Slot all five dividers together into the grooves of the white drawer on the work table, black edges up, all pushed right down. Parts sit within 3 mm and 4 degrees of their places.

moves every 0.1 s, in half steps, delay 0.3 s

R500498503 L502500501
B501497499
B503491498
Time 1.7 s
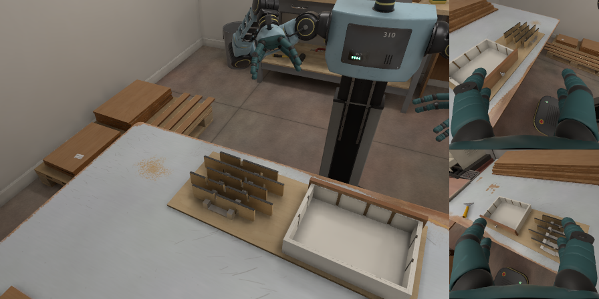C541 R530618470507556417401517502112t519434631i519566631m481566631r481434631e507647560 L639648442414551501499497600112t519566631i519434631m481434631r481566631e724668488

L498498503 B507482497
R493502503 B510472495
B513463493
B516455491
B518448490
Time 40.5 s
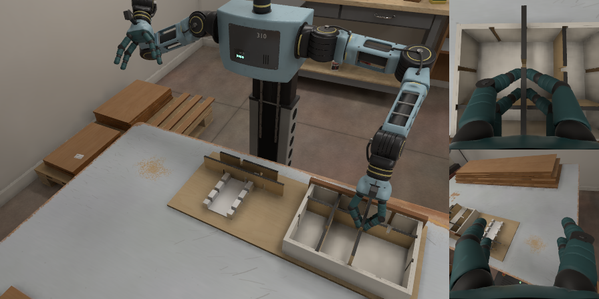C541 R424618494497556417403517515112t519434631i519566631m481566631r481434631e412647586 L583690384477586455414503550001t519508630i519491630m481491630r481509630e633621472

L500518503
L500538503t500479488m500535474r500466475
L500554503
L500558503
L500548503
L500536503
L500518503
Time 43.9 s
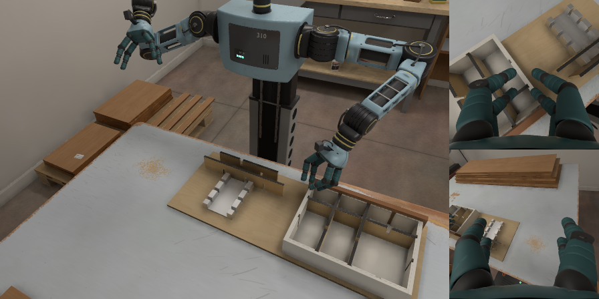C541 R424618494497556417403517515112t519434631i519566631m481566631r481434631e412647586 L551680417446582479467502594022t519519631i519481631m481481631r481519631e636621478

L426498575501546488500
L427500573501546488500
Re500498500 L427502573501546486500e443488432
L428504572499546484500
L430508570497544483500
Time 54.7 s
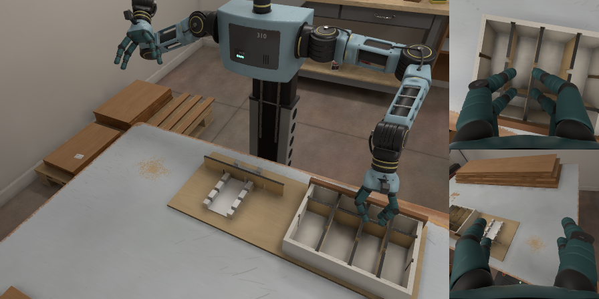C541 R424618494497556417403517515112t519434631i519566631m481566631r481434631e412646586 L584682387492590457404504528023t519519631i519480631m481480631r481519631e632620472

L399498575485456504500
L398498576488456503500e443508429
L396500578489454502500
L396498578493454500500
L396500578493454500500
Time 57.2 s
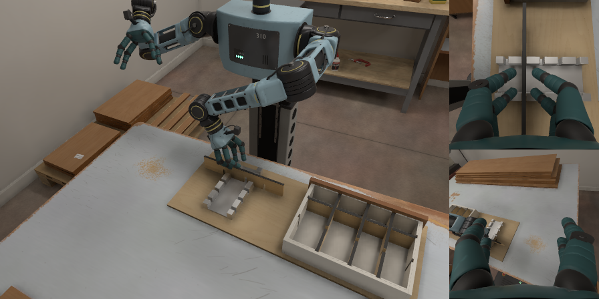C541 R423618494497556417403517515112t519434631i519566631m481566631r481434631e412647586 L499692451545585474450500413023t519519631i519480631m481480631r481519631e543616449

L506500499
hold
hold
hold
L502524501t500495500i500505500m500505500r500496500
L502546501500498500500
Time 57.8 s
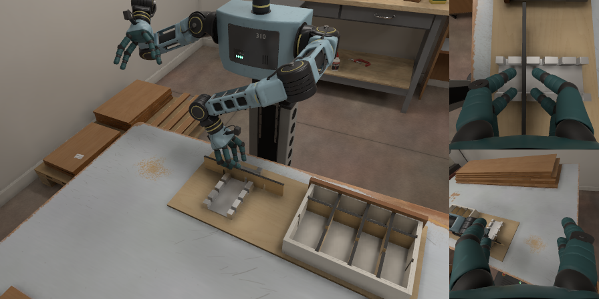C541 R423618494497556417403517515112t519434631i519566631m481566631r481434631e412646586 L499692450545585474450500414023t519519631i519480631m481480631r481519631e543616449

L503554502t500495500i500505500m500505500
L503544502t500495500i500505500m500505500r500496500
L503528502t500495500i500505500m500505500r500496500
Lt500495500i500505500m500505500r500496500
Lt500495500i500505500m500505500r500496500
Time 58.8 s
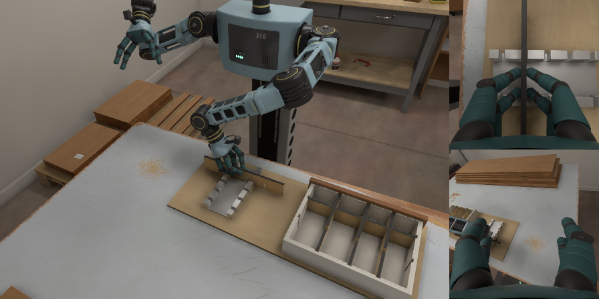C541 R423618494497556417403517515112t519434631i519566631m481566631r481434631e412646586 L499702451546585474451500413005t519510632i519489632m481489632r481511631e541622450

L503492502t500474483i500538472m500537473r500465474
L502480501t500475484
L502454501
L504430498t499476485
L514408491
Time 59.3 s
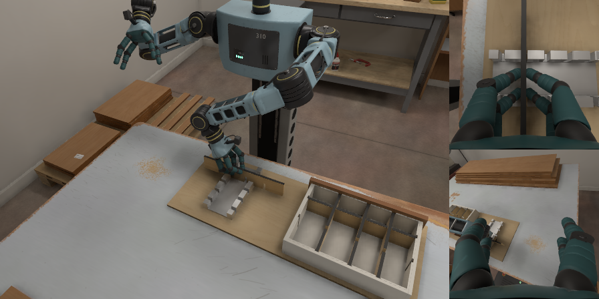C541 R423618494497556417403517515112t519434631i519566631m481566631r481434631e412646586 L499701451546585474450500413001t519508630i519490631m481491631r481509630e541621450

L528398478
L554414453
L576440429501500498500
L594466415
L600482410
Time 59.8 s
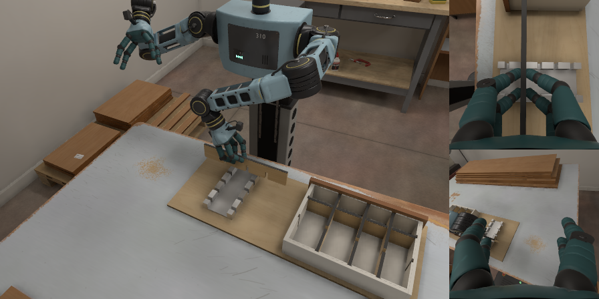C541 R423618494497556417403517515112t519434631i519566631m481566631r481434631e412647586 L501685448545585474450500413001t518508630i519491631m481491631r481509630e546613447

L601490408
L601496408500500497500
L600498410e586494498
L600498410e582494503
L601498408501500498500e575500505
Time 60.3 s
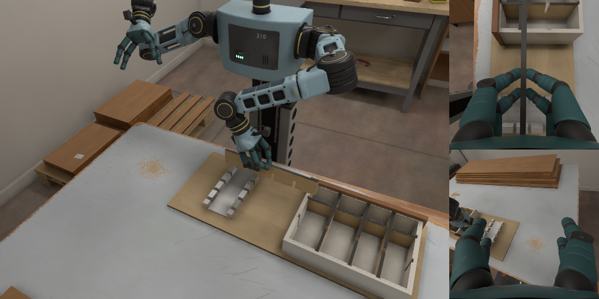C541 R423618494497556417403517515112t519434631i519566631m481566631r481434631e412647586 L523679427545586475450501413001t518508630i519491631m481491631r481508630e571607442

L601500408e570500509
L601500408
L601500408
L601500408500502497500
L600502410
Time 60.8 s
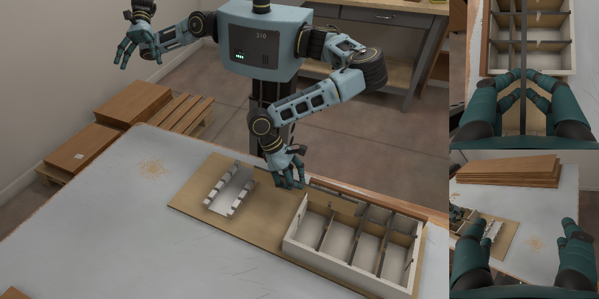C541 R424618494497556417403517515112t519434631i519566631m481566631r481434631e412647586 L543679408546586476451502413001t518508630i519491631m481491631r481508630e586607443

L596504412
L589508419
L569518439498500499500
L547526460t500476486
L524522480
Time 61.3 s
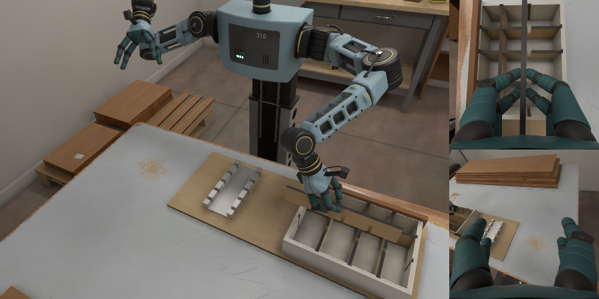C541 R424618494497556417403517515112t519434631i519566631m481566631r481434631e412647586 L566680386546585477450503413001t518508630i519491631m481491631r481508630e597609445

hold
hold
hold
hold
hold
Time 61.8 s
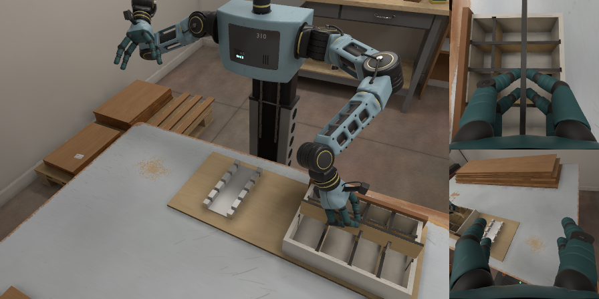C541 R424618494497556417403517515112t519434631i519566631m481566631r481434631e412647586 L572684381547585476450503413001t519508630i519491631m481491631r481508630e598612445

L500498503
L498496503
hold
hold
L500498503
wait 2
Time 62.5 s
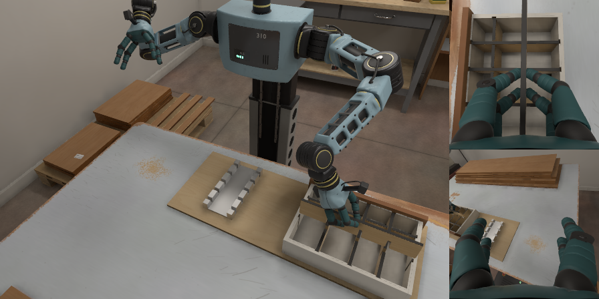C541 R424618494497556417403517515112t519434631i519566631m481566631r481434631e412647586 L571683381547585476450503413001t519508630i519491631m481491631r481508630e598612445

L500502503
L500506503501498498500
L500512503
L500516503
L502520504
L502522504
L500522503
L500520503
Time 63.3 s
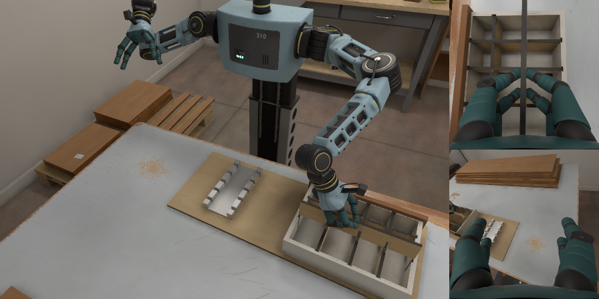C541 R424618494497556417403517515112t519434631i519566631m481566631r481434631e412647586 L571685381548585477451504413001t519508630i519491631m481491631r481508630e596612445

L500512503t500477487r499466474
hold
hold
hold
L500518503
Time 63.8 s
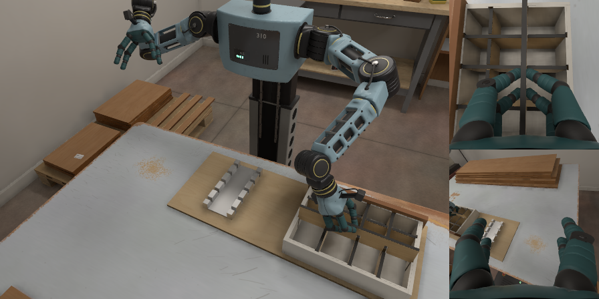C541 R424618494497556417403517515112t519434631i519566631m481566631r481434631e412647586 L571690381548585477451504413001t519508630i519491631m481491631r481508630e596614444

L500538503
L502554501
L502556501
L500548503
L500536503
L500520503
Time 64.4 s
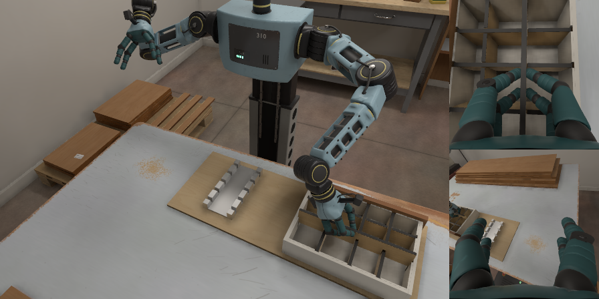C541 R424618494497556417403517515112t519434631i519566631m481566631r481434631e412647586 L571697381548585477451504413001t519508630i519491631m481491631r481508630e593618443

hold
hold
hold
L502498501t500482491i500530481m500529482r500472482
L502490501t500494497i500511495m500511495r500490495
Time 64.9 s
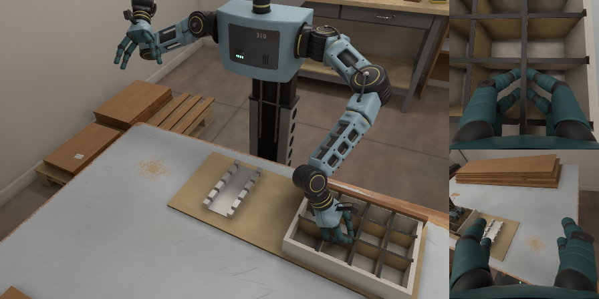C541 R424618495497556417403517515112t519434631i519566631m481566631r481434631e412647586 L571703381548585477451504413001t519508630i519491631m481491631r481508630e592620443

L502476501t500501500i500499500m500499500r500501500
L502458501t500503500i500497500m500497500r500503500
L500436503t500505500i500495500m500495500r500505500
L501416506t500509500i500492500m500491500r500509500
L508400516
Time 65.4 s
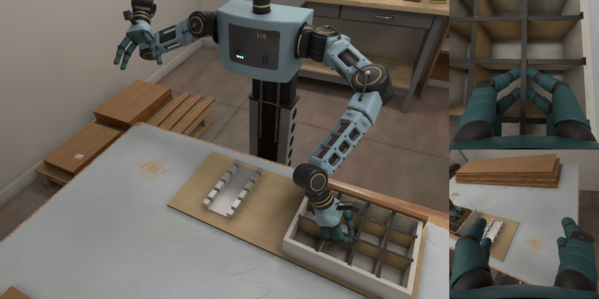C541 R424618494497556417403517515112t519434631i519566631m481566631r481434631e412647586 L571700381547585477451504413006t519510631i519488631m481489631r481511630e593619443

L518396530i500495500m500495500r500505501
L529406548
L535422560
L535442557
L528460547503500500500
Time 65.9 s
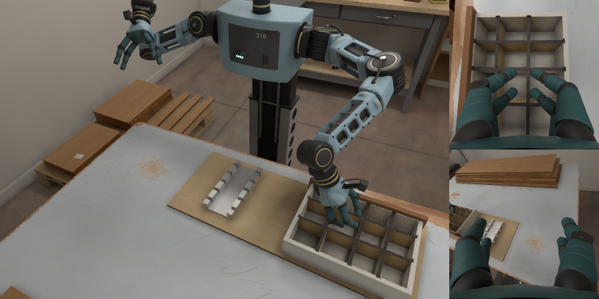C541 R424618494497556417403517515112t519434631i519566631m481566631r481434631e412647586 L574680385547585476450503413022t519519631i519481631m481481631r481519631e603611447

L518478530
hold
hold
hold
hold
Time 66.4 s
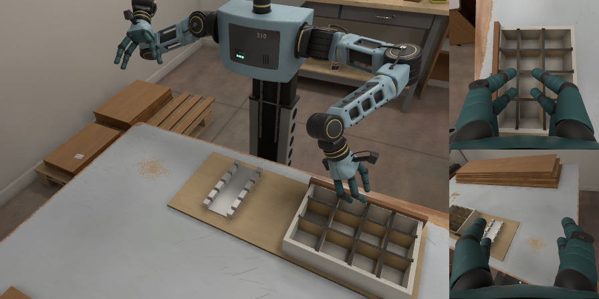C541 R424618494497556417403517515112t519434631i519566631m481566631r481434631e412647586 L579671394547585477450503413022t519519631i519481631m481481631r481519631e613610453

hold
hold
hold
hold
hold
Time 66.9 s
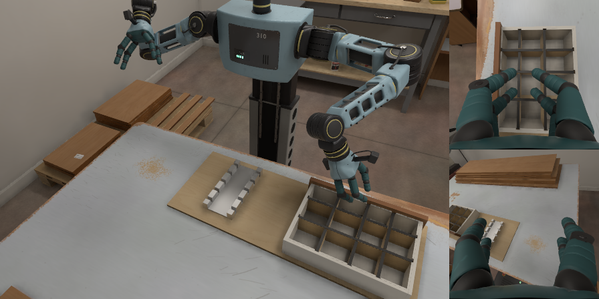C541 R424618494497556417403517515112t519434631i519566631m481566631r481434631e412647586 L579671394547585477450504413022t519519631i519481631m481481631r481519631e613610453

hold
hold
hold
hold
hold
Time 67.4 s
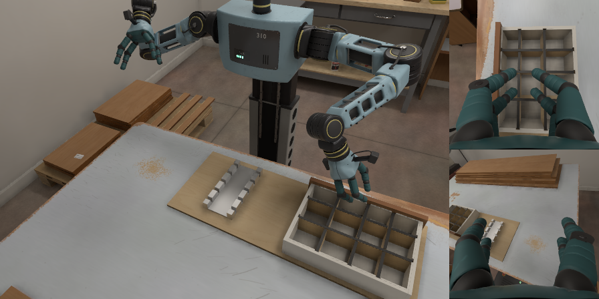C541 R424618494497556417403517515112t519434631i519566631m481566631r481434631e412647586 L579671394547585477450504413022t519519631i519481631m481481631r481519631e613610453

done
